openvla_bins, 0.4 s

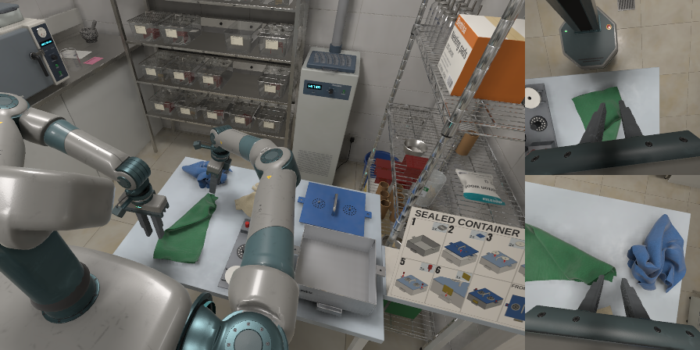R -193 44 1194, -22 68 70, 24 -66 72, 39. L -349 187 960, -2 74 67, -98 -15 14, 30. Base. Camera 912, 2 -74 -68

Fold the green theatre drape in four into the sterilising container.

128 128 125 139 90 89 79 143 137 132 128 124 126 61 128 128 128
